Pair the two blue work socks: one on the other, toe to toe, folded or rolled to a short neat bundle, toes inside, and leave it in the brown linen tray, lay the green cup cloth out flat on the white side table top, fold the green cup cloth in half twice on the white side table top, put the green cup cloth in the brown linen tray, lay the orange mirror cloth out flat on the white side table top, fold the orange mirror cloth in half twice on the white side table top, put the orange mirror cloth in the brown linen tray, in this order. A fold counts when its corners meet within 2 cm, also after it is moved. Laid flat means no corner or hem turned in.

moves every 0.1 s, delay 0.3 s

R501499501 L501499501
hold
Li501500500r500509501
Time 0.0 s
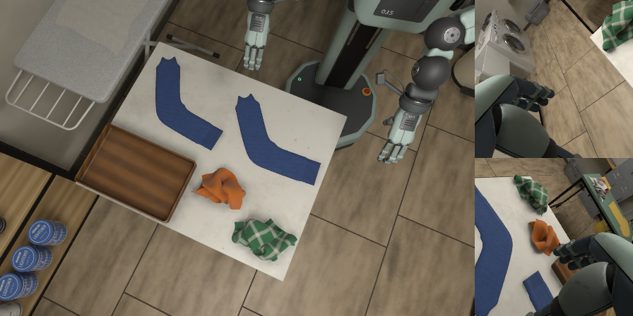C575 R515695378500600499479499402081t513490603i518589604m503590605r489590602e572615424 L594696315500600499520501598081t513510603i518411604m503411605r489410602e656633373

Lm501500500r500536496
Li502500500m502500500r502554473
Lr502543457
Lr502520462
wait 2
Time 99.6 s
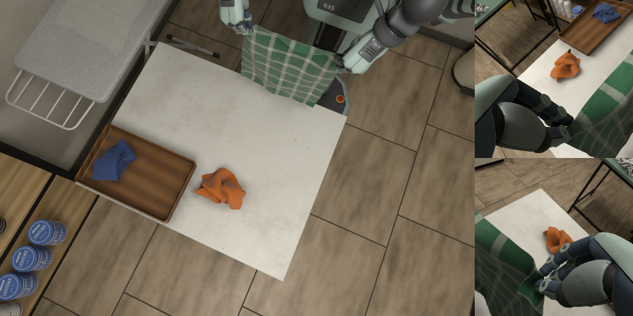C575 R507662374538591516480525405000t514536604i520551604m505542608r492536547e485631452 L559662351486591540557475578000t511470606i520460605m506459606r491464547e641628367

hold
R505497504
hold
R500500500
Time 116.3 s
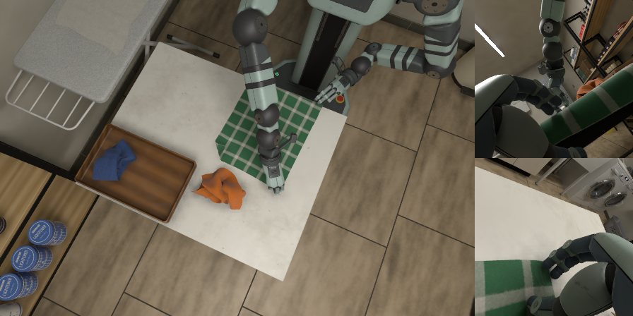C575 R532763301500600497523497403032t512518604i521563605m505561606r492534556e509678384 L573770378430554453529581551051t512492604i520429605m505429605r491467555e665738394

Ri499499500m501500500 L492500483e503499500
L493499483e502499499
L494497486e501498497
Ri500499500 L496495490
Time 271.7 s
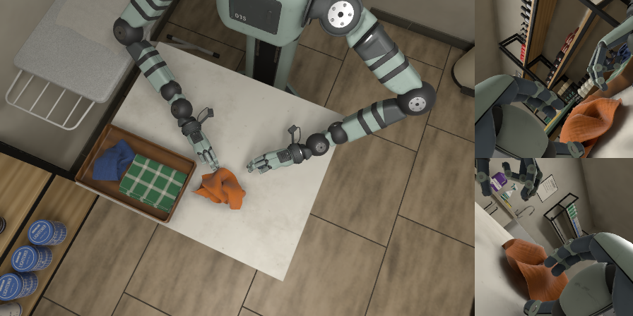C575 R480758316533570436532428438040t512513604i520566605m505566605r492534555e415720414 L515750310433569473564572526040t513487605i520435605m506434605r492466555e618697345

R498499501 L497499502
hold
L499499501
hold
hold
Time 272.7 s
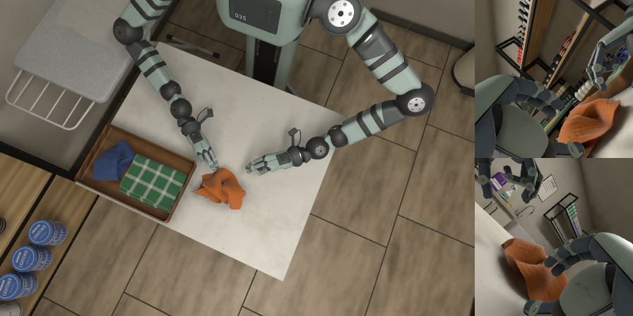C575 R480758315533570436532428438040t512513604i520566605m505566605r492534555e415720414 L515750306431569480566572519044t513489605i520433605m506433605r492466555e616697343

R505501499 L504503473500518500500
R504501498 L500505473500517500500
R505502496 L494507472500516500500
R505501494 L485510476500510500500
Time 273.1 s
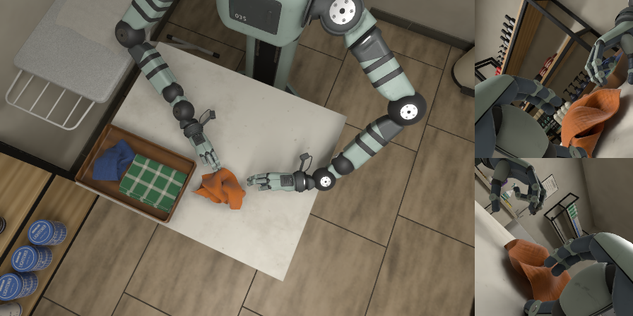C575 R482759314533570436532428438040t512513604i520566605m505566605r492534555e416721412 L517752295428569499569572501051t512492605i520429605m506429605r492466555e608698336

R505501493 L479511481499505499500
R504501492t500497501 L480510489499501499500
R506500491 L484507495
R506500490t500496501 L488505499
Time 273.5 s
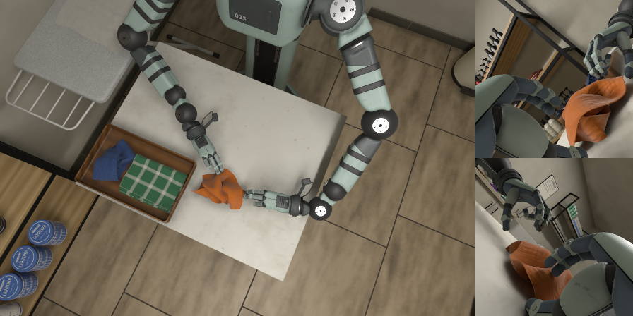C575 R484759311533570436532428438038t513515604i520566605m505566605r492534555e418722410 L512756285429569511569572490051t512492605i520428605m506429605r492466555e591704329

R506501491t500496500 L491504501
R503501494t500496500
R501501498t500495500 L498501502t500501500
Lt500502500
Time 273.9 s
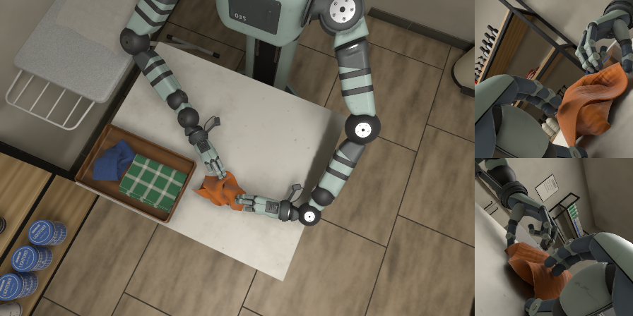C575 R487759307533570436532428438038t513515605i520566605m505566605r492534555e421722406 L506758283429570510569572490051t513492605i520428605m506429605r492466555e584707328

Rt500495500
L500500501t500503500
R500501502499501500500t500492500i500502500m500503500 L500499502t500506500i500498500m500498500
R500498504499504500500t500488500i500506500m500506500e502506506 L500497503t500510499i500495500m500495500
R501496507500507500500t500487500 L500495505t500510499
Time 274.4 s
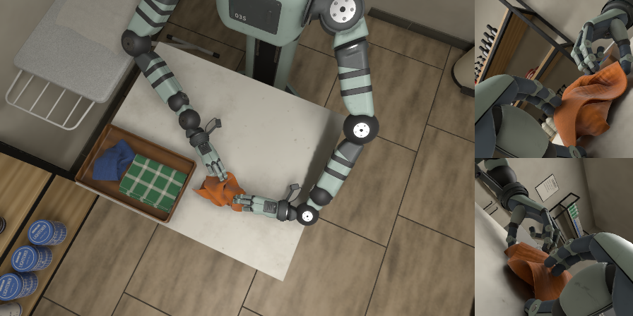C575 R487759307533570436532428438039t513514604i520566605m505566605r492534555e421722405 L505759283429570510569572490050t513491605i520428605m506429605r492466555e584707328

R501495510500508501500t500487500 L499494506t501510499
R502496510500509501500t500489499 L496494506t501508499
R505498509500511500500 L490496504
R507499507500512500500t501495499 L486498503t500499500
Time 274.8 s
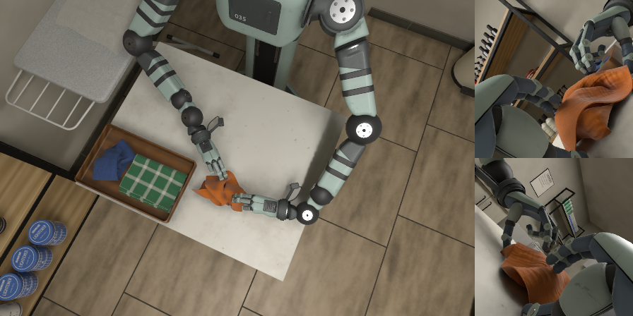C575 R487757308528569433527428436052t512506605i520571605m506571605r492534555e422725408 L505757285429570510569572490062t512499604i520424605m506424605r492466555e586705328

R508499506500513500500t501497500 L485499503t500496501
R508499505500513500500t501499500 L486498503t500495501
R508500504500512500500t501500500e524517502 L488496503
R507500502500509500500t501501500 L492493502
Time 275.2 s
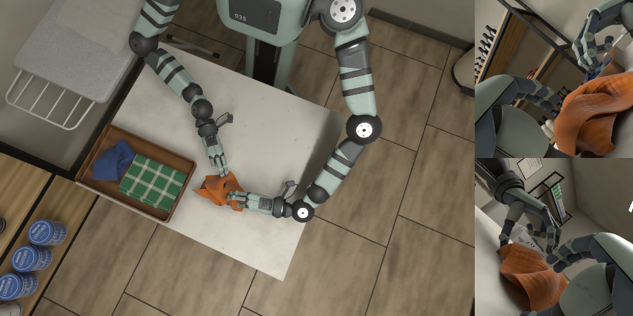C575 R489757311517569430516428433057t512501604i520572605m506571605r492534555e427730410 L500757286429570510569572490065t513501604i520424605m506424605r492466555e584705328

R504499501500505500500t501502500 L496491500
Rt501502501 L499491500
Rt500504500 L500495500
hold
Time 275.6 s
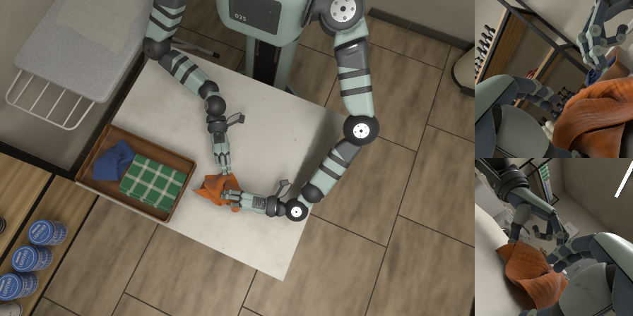C575 R492757312508570429507428431056t513503604i520572605m506571605r492534555e435735410 L497754286429570510569572490062t513498604i520424605m506424605r492466555e583704327

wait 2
L500498502
L499494501
L498489501
L496488501
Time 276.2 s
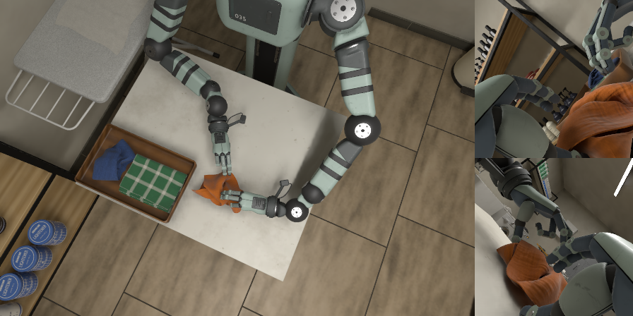C575 R492757311507570429507428431052t513507604i520572605m506571605r492534555e435735410 L497753286429570510569572490062t513498604i520424605m506424605r492466555e583703327

L494490502
L495494502
hold
hold
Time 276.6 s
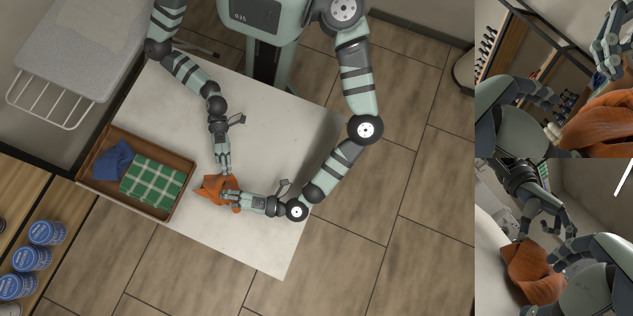C575 R492757311507570429507428431052t513507604i520572605m506571605r492534555e435735410 L496750285429570510569572490062t513498604i520424605m506424605r492466555e584701326

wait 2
L501500501t500499500i500501500m500501500
L501501501t500495500i500504500m500504500
L501501501i500505500m500505500
L501500501t500495500i500505500m500505500
